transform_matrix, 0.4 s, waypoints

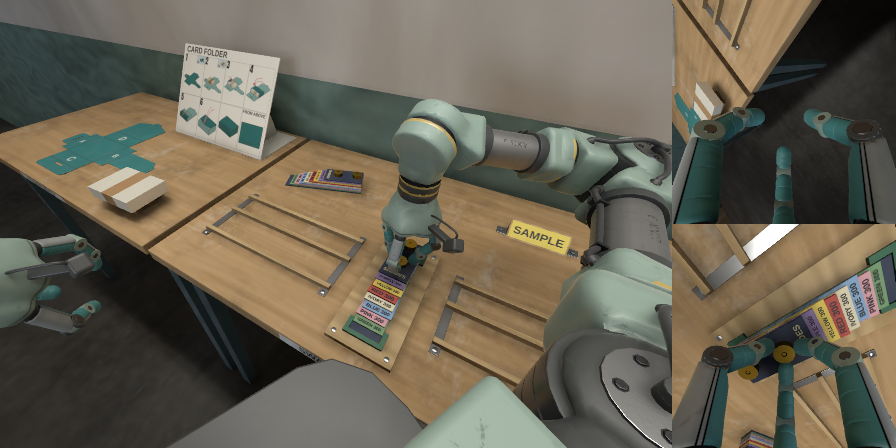R 334 -339 61, 0 0 -100, 56 83 0, 25, tips 0 -21 146, 17 11 146, -16 12 146. L 481 129 140, 50 -23 -84, -86 -23 -45, 50, tips 0 33 147, 29 -16 147, -28 -17 146. Base. Camera 95 -45 466, 63 -40 -67, -53 -85 0
right matrix: -0.825 0.565 0.003 0.334 0.565 0.825 0.000 -0.339 -0.002 0.002 -1.000 0.061; gripper: 0.025; thumb: 0.000 -0.021 0.146; index: 0.017 0.011 0.146; middle: -0.016 0.012 0.146
left matrix: 0.089 -0.863 0.498 0.481 -0.944 -0.233 -0.234 0.129 0.318 -0.449 -0.835 0.140; gripper: 0.050; thumb: 0.000 0.033 0.147; index: 0.029 -0.016 0.147; middle: -0.028 -0.017 0.146
base: 0.000 0.000 0.000

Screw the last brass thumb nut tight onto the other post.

right matrix: -0.927 0.374 0.000 0.335 0.374 0.927 0.002 -0.339 0.001 0.002 -1.000 0.059; gripper: 0.006; thumb: 0.000 -0.013 0.143; index: 0.008 0.004 0.142; middle: -0.007 0.005 0.142
left matrix: 0.089 -0.863 0.497 0.481 -0.944 -0.233 -0.235 0.129 0.318 -0.449 -0.835 0.140; thumb: 0.000 0.034 0.147; index: 0.028 -0.016 0.147
